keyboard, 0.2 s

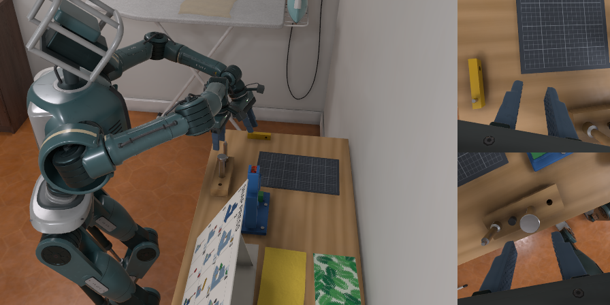R -27 989 1338, 0 100 0, -32 0 -95, 45. L 91 1052 1519, 38 91 -19, -43 -1 -90, 29. Base. Camera 1173, 0 61 79, 100 -1 0

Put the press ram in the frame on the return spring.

R> d5 f14 w3 e2 L> d3 f21 w43 q8
